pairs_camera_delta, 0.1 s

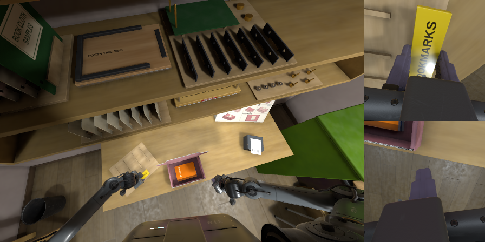R 205 381 771, -19 29 94, 82 -48 32, 0. L -291 401 850, 0 37 93, 67 69 -27, 38. Base. Head -5 69. Camera 1007, 0 -36 -93

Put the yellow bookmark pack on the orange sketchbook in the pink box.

R: position x=+0 y=+0 z=+0 grip=+1 | L: position x=+41 y=-1 z=-37 rotation rx=+0.0 ry=+1.6 rz=+4.2 grip=-38 | base forward=+0 left=+0 turn_left=+0.0
